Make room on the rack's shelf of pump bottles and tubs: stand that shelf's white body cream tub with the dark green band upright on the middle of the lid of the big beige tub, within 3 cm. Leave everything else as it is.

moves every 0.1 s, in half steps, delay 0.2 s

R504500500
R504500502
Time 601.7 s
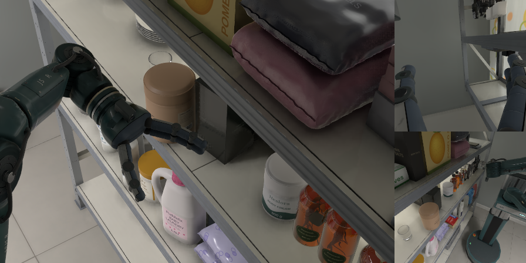C545 R490668396571528435568496573106t500437622i510562623m490562623e429649379

R504502506496498505500
R504508515488492508500
R505512524480488511500
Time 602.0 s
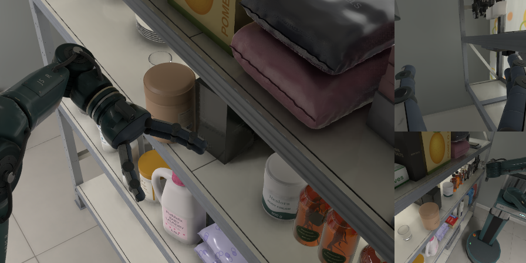C545 R490668396571528435568496573106t500437622i510562623m490562623e429649379

R504516535473484516500
R505522544466480522500
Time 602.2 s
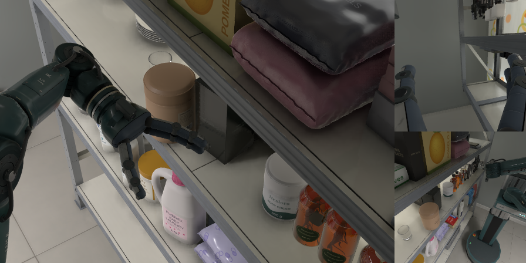C545 R490669397572527436566501575106t500437622i510562623m490562623e429649380

R506528551458476525500
R506532555451472526500e507494538
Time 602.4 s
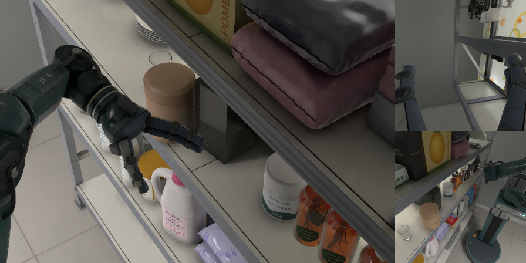C545 R490670401574525438561512578106t500437622i510562623m490562623e429650382

R506534560445470530500e509492543
R509540568438468531500e510502546
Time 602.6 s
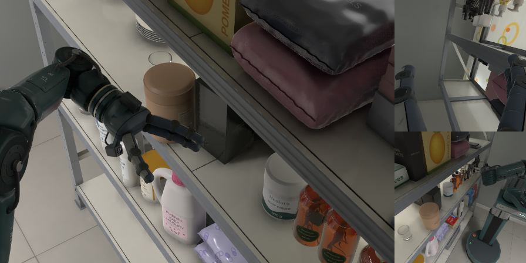C545 R491673406577523441552530580106t500437622i510562623m490562623e430651386

R506544569431466531500e509506548
R504544563426466533500e512504547
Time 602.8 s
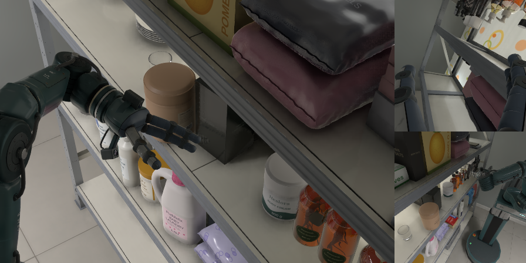C545 R491677413581520445539552576106t500437622i510562623m490562623e431650391

R507546562422464533500e514506546
R509550559419464529500e517506545
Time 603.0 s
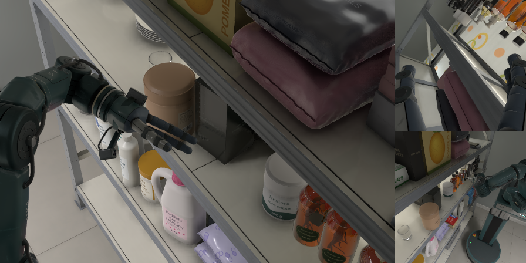C545 R492682421586517451522574564106t500437622i510562623m490562623e432651396

R508552556415464528500e517508545
R508552552412464524500e519508541
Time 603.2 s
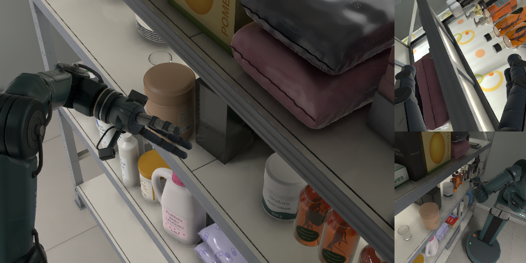C545 R492687428590514458504591541106t500437622i510562623m490562623e434652402

R509552543411464522500e520508538
R510550535414466521500e520506533
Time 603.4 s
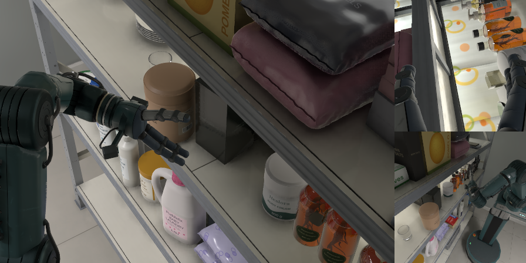C545 R493693435593512466490599509106t500437622i510562623m490562623e436653407

R509546528416468517500e519506531
R509544519418470512500e519508526
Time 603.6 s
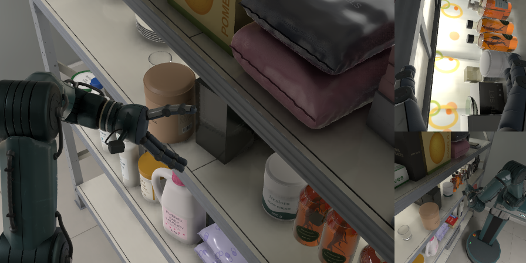C545 R494698440596511475483595474106t500437622i510562623m490562623e438654411

R510542513423470509500e519508522
R511538509429472507500e519506517
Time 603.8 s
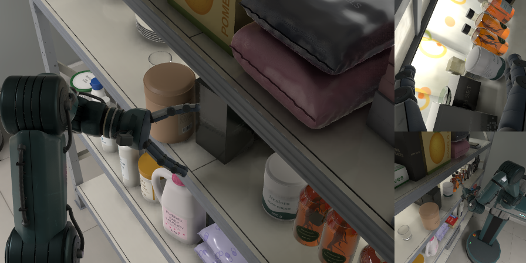C545 R495704444598511484482580443106t500437622i510562623m490562623e440654414

R511534505435476504500e516506514
R509528500442480502500e515506511
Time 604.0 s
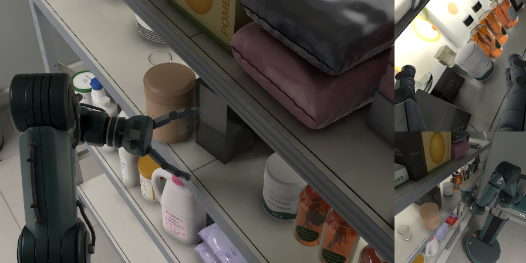C545 R496708446599511492487559420106t500437622i510562623m490562623e443655417

R508524497451482502500e512504508
R509520495460486502500e511504505
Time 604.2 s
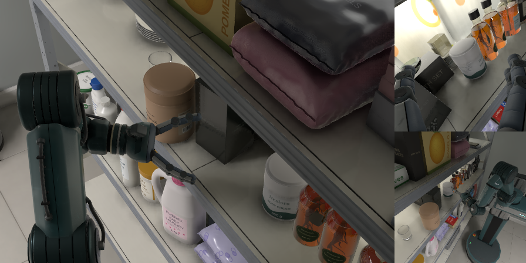C545 R497712446599512498494537407106t500437622i510562623m490562623e444656419

R504514495469488501500e507504503
R504508495478492499500
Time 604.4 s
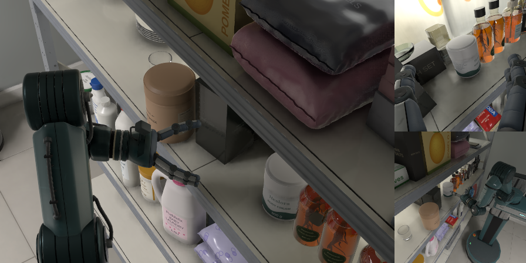C545 R498715447599513503500518402106t500437622i510562623m490562623e446656419

R504504495489496500500
R502502496
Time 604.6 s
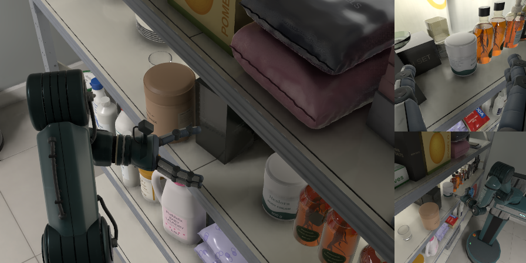C545 R498717446599514505505505400106t500437622i510562623m490562623e447657420

R499500497500500500500
R502498496500500500500
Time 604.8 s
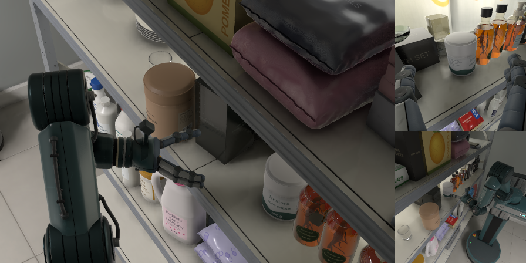C545 R499718446599514506506501400106t500437622i510562623m490562623e447657420

R502498496
hold
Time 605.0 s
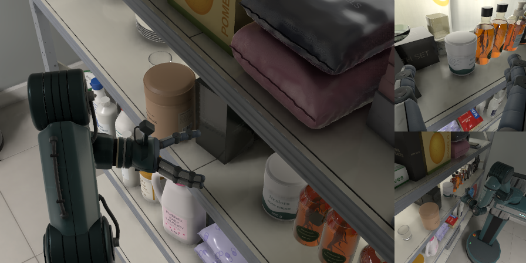C545 R499718446599514507507500400106t500437622i510562623m490562623e447657420

hold
hold
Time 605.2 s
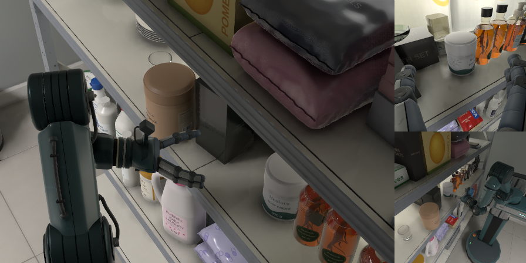C545 R499718446599514507507500400106t500437622i510562623m490562623e447657420

R502498496
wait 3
R515514500500504500500
R531530505500508500500
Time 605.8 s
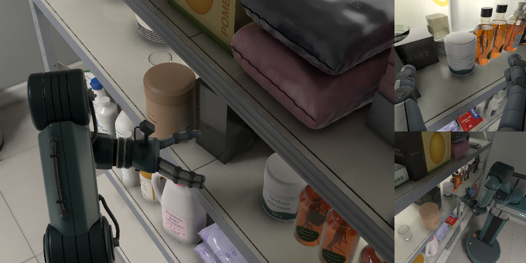C545 R499718446599514507507500400106t500437622i510562623m490562623e447657420

R545544512500510500500
R554556516500512500500
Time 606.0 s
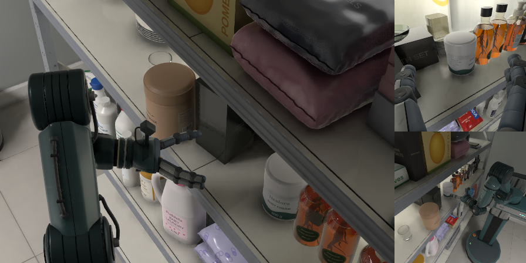C545 R500719446599514505505500400106t500437622i510562623m490562623e448658421

R562564517500516500500
R567568517501516503500
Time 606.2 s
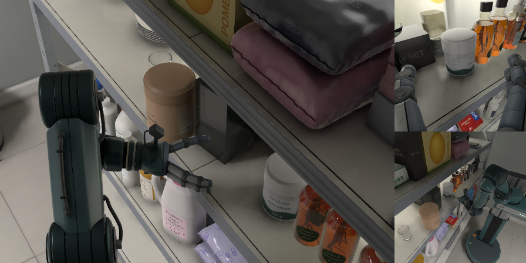C545 R504723447599513502502500400106t500437622i510562623m490562623e451662426

R561562514501514503500
R552552512500512500500
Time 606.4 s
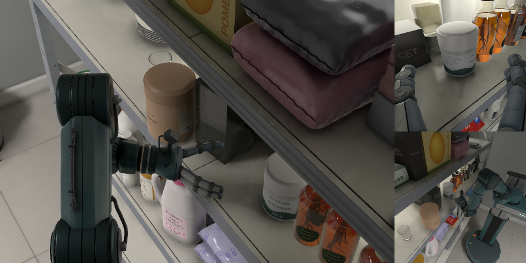C545 R511731449599513495495500400106t500437622i510562623m490562623e456669432

R538538508500508500500
R524526504502504501500
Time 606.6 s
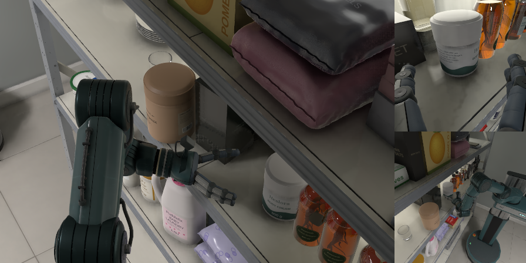C545 R518738451598514489489500401106t500437622i510562623m490562623e461676436

R512512499
R502502496500500500500
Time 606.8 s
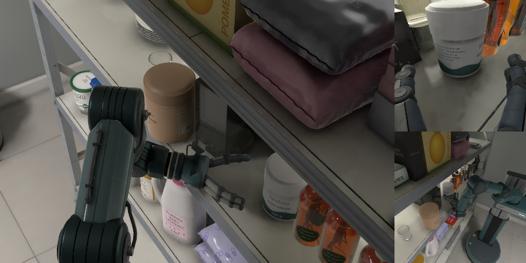C545 R523743452598514486485500401106t500437622i510562623m490562623e465682439

hold
hold
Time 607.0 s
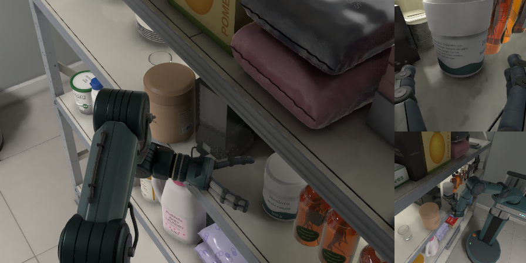C545 R525744453598514485485500401106t500437622i510562623m490562623e466683439

hold
hold
R515502496
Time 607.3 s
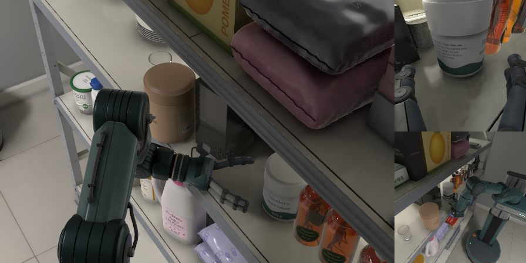C545 R524744453598514485485500401106t500437622i510562623m490562623e466683439

R534508493
R546512490
